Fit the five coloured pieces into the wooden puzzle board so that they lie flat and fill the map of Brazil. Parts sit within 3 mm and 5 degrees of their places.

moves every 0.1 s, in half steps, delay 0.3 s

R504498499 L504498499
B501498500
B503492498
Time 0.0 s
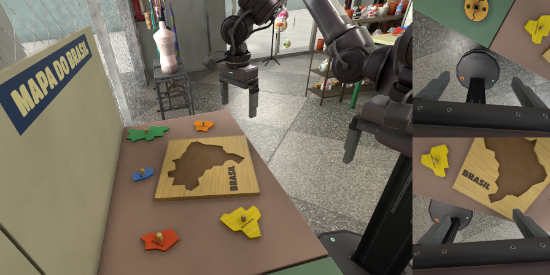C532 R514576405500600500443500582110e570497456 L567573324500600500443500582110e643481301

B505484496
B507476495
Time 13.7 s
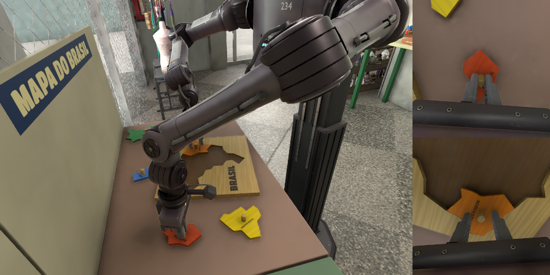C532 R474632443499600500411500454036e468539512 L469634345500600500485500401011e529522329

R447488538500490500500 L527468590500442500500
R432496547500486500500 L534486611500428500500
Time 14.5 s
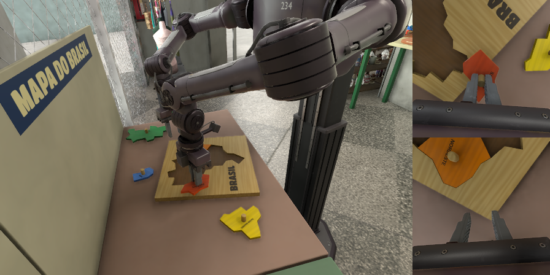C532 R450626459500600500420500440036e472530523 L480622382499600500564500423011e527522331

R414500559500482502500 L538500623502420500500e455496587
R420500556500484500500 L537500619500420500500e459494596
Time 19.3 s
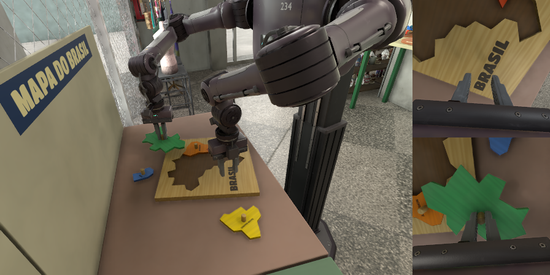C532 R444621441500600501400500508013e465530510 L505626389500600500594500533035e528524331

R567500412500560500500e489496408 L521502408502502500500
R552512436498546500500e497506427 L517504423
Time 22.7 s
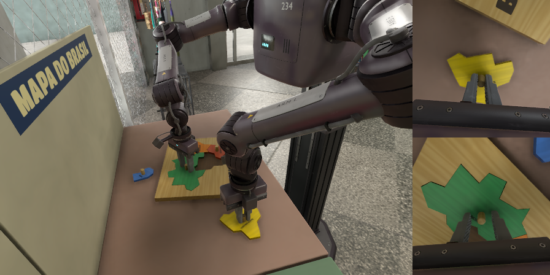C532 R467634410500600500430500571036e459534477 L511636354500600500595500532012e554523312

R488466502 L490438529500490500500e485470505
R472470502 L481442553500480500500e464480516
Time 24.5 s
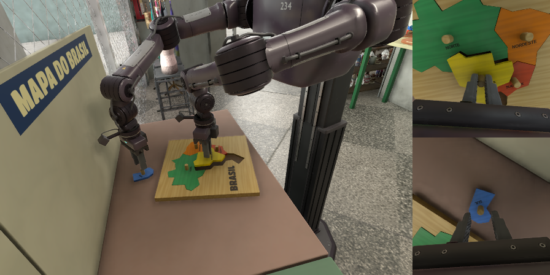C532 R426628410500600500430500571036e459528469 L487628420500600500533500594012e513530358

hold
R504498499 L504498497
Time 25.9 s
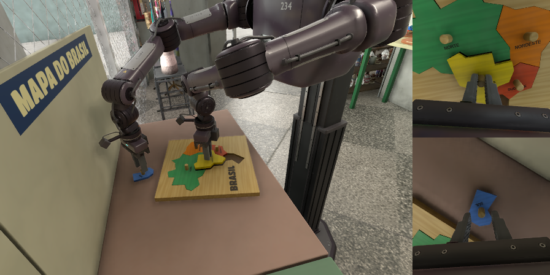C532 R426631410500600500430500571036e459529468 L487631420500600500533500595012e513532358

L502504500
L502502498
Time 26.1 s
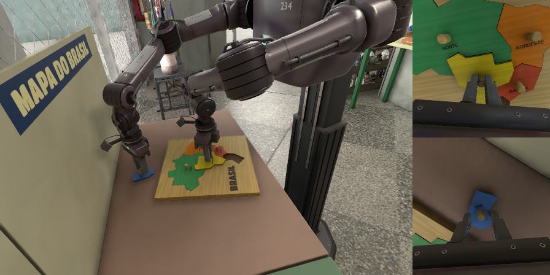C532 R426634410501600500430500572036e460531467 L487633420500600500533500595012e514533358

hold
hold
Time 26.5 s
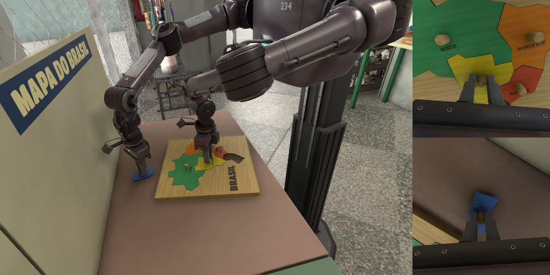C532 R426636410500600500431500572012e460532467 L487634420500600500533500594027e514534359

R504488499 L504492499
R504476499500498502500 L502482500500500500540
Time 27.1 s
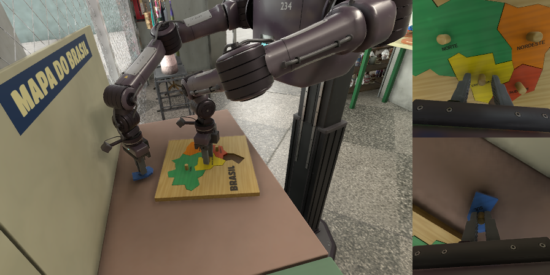C532 R426634410500600500430500572011e460531468 L487632419500600500533500595036e514533358

R591474514500436500500e494474530 L520436469500500500540e507442466
R608488516502424498500e497478525 L529450451500500500539e514446452
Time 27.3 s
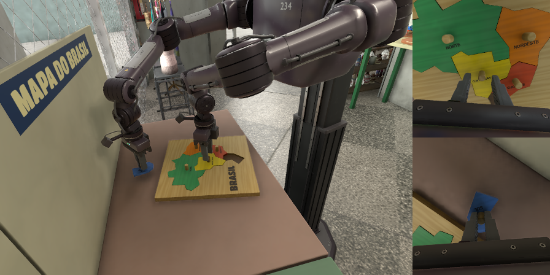C532 R429628411500600500426500567011e459528471 L487627419500600500533500595042e513530357

R616496517502420500500e498484519 L541468430e527450441
R615498515500418500500e501488512 L550484416e542468426
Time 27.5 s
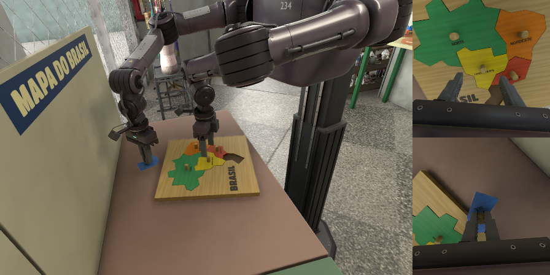C532 R436623412499600500416500554011e458524476 L488619418500600500533500595071e513523355

R618498516500418498500e499492504 L556492407e554482415
R618498518500418500500e499494494 L559498400e565486413
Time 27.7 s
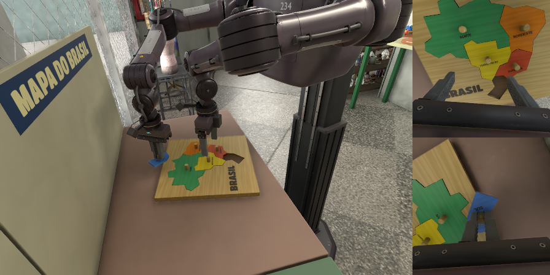C532 R447621414500600500404500528011e458521480 L491614413500600500533500595099e515517350

R618500518500416500500e500494480 L560500397e579488410
R618500518500416500500 L560500397e587492418
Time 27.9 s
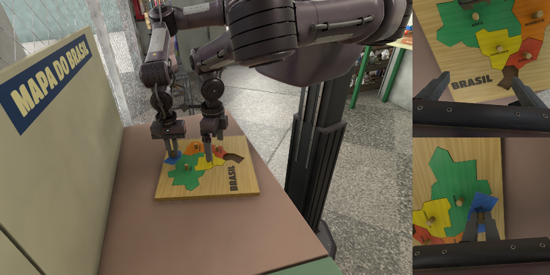C532 R460621415499600500400499497011e458520481 L496612404500600500533500595110e519513341

R616500517500418500500 L559498402e593490427
R612502515502422500500 L554500409e599500434
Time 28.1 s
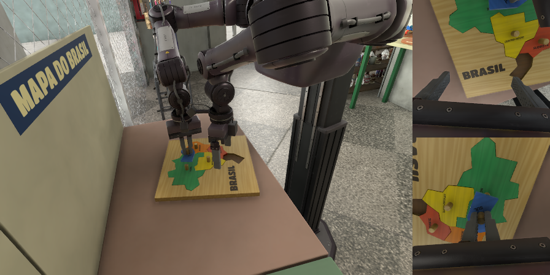C532 R472621417499600500406499466011e457519481 L502612393500600500533500595110e527511331

R597514516502434498500 L547500423e590510451
R578526512500446498500 L536500437e573502466
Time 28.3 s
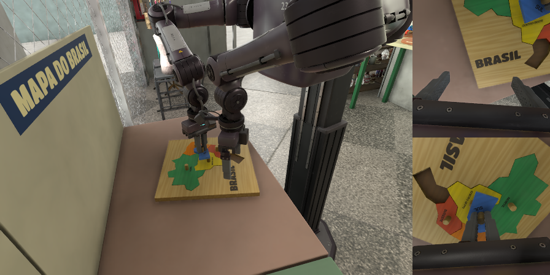C532 R485621419499600500422499437011e457518478 L509612382500600500533500595110e537510322

R553528511500462500500 L524498458e549500481
R530520508500478500500 L514498479
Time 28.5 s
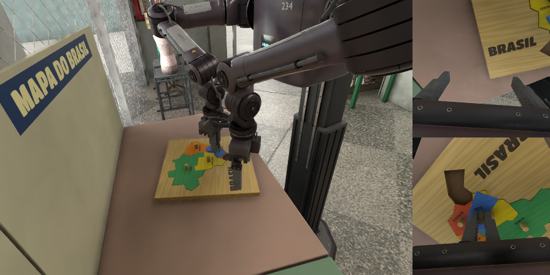C532 R498622421499600500444500417011e458519472 L515612372500600500533500594110e548510314

R513512505 L507500492
hold
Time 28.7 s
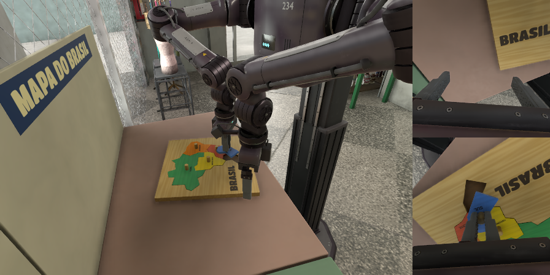C532 R507625422500600500463500407011e459521467 L519612364500600500533500594110e557511310

R500498502498500500500
R500498502
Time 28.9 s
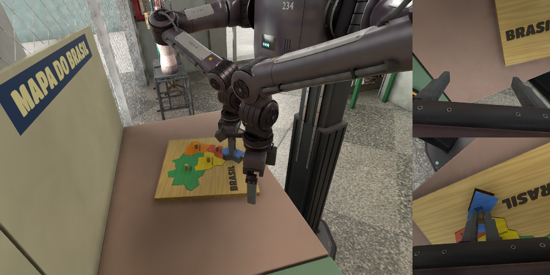C532 R510627423500600500472500404011e460523464 L521612361500600500533500594110e561511309

R500498502500500500500
hold
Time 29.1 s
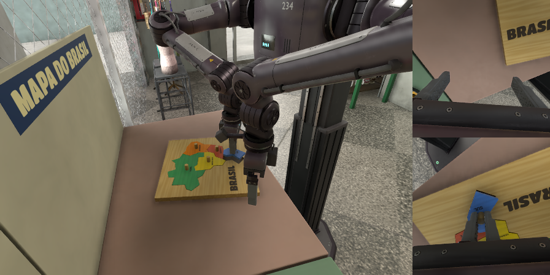C532 R511628423500600500473500404011e460524463 L521612361500600500533500595110e561511309

hold
hold
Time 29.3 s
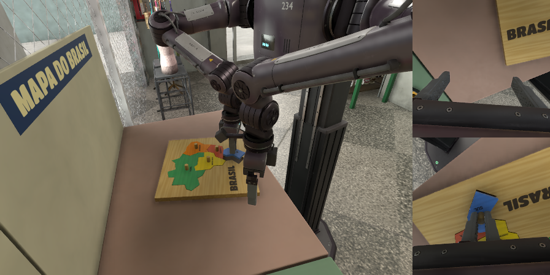C532 R510628423500600500473500404011e460524464 L520612361500600500533500595110e561511309

hold
R501500504 L501498504
R499500504 L499498504
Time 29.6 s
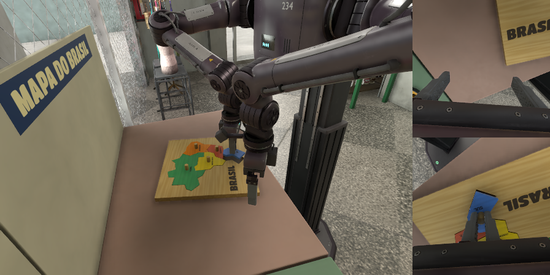C532 R510627423500600500473500404011e460523464 L521612361500600500533500595110e561511309

hold
R500500502
hold
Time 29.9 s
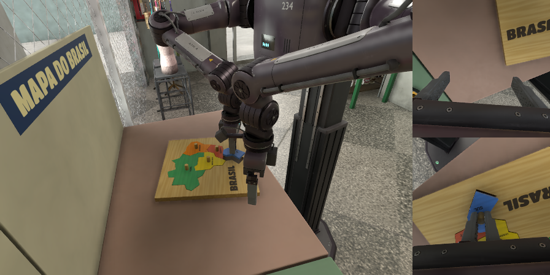C532 R510628423500600500473500404011e460523464 L520612361500600500533500595110e561511309

hold
R502504502
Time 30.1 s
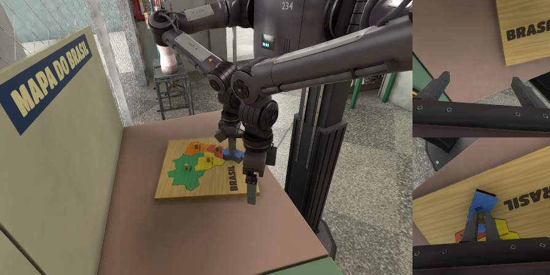C532 R510628423500600500473500404011e460523464 L520612361500600500533500595110e560511309

R502510502
R500516502
R500518502
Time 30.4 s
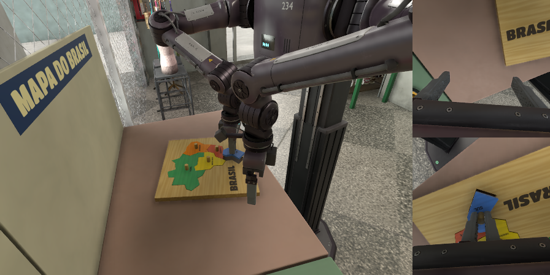C532 R510628423500600500473500404011e460524464 L520612361500600500533500595110e560511309

R500518502
R500514502
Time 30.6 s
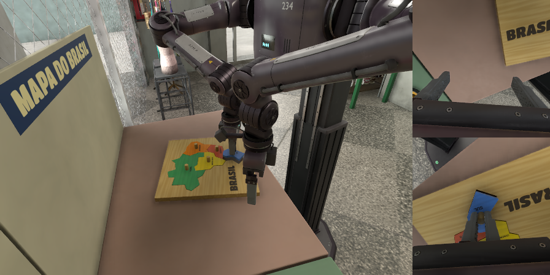C532 R510629423500600500473500404011e460524464 L520612361500600500533500595110e560511309

R502510502
R502508502500500500524
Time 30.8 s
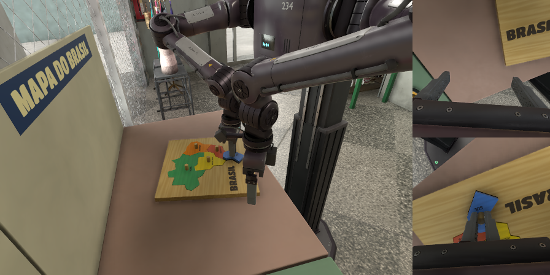C532 R510632423500600500473500404011e460526464 L520612361500600500533500595110e560511309

hold
R500502502
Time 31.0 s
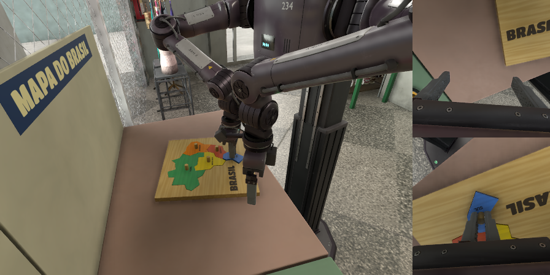C532 R510633423500600500473500404011e460527464 L520612361500600500533500595110e560511309

hold
hold
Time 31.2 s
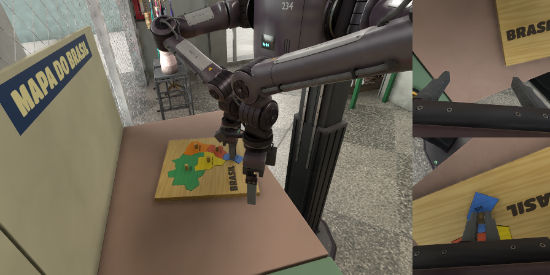C532 R510634423500600500473500404011e460528463 L520612361500600500533500595110e560511309

hold
hold
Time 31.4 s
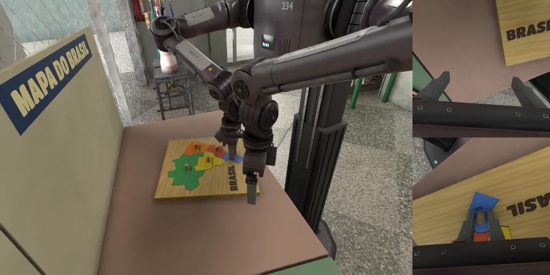C532 R510634423500600500473500404029e460528463 L520612361500600500533500595110e560511309

R502490502
R500478502500498500540
R500462502500500500540
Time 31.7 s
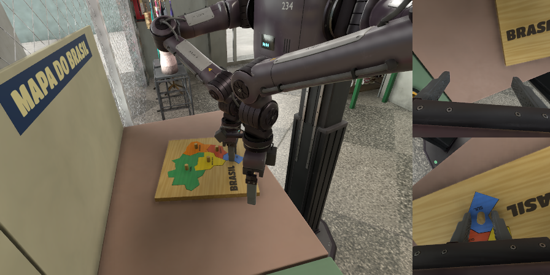C532 R510634423500600500473500404035e460528463 L520612361500600500533500595110e560511309

R500446502500500500540
R502432508500500500540
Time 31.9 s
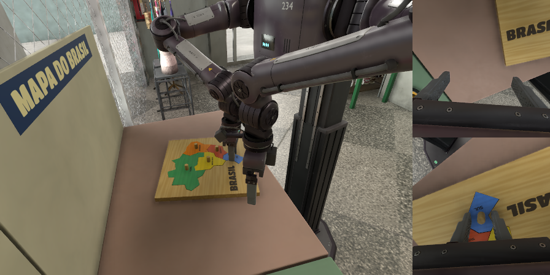C532 R510633423500600500473500404035e460527463 L520612361500600500533500595110e560511309

R503428516500500500540
R503440526500500500540
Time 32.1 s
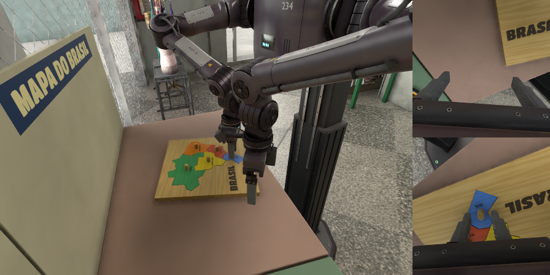C532 R510630423500600500473500404035e460525464 L520612361500600500533500595110e560511309

R503456534500500502540e497464525
R502474530500502502535 Le498500500
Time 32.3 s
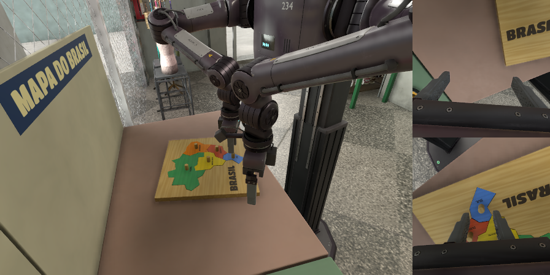C532 R510622424500600500473500404048e459521465 L520612361500600500533500595110e560511309

R502488520
R502496510
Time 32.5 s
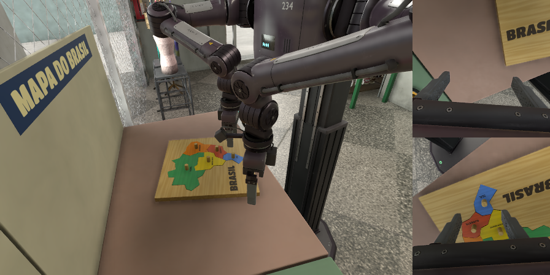C532 R510615426500600500474500404075e458516468 L520612361500600500533500595110e560511309

R503502505
hold
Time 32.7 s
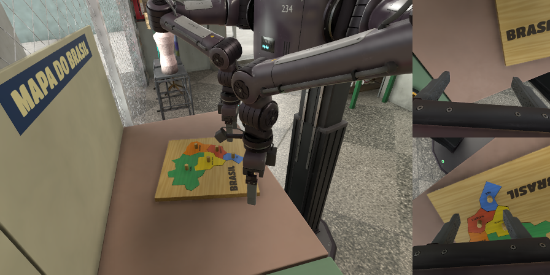C532 R510612430499600500473500404077e458513470 L520612361500600500533500595110e561511309

hold
hold
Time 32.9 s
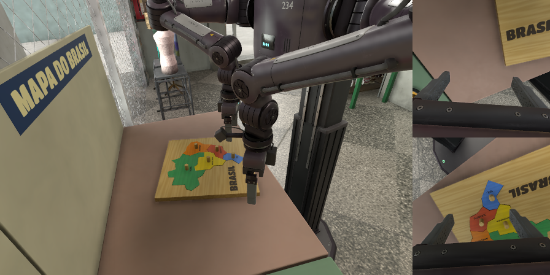C532 R511612431499600500473500404106e458512471 L520612361500600500533500595110e560511309

hold
hold
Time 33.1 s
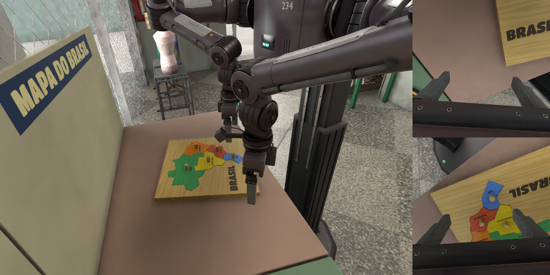C532 R511612431499600500473500404110e458513471 L520612361500600500533500595110e560511309

hold
hold
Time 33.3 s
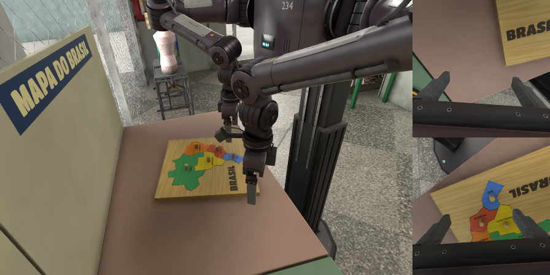C532 R511612431499600500473500404110e458513471 L520612361500600500533500595110e560511309

hold
hold
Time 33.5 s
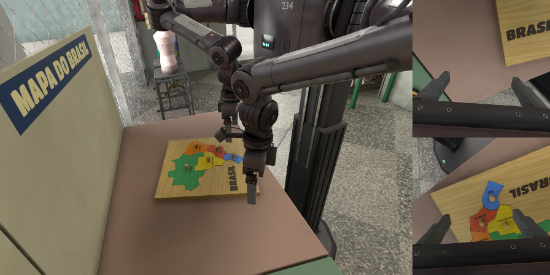C532 R511612431499600500473500404110e458513471 L520612361500600500533500595110e560511309

hold
hold
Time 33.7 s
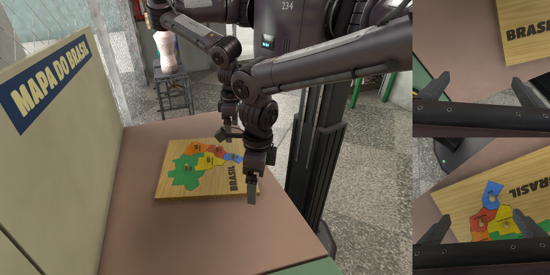C532 R511612431499600500473500404110e458513471 L520612361500600500533500595110e560511309

hold
hold
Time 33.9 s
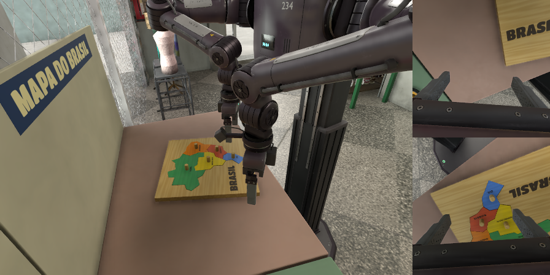C532 R511612431499600500473500404110e458513471 L520612361500600500533500595110e560511309

done
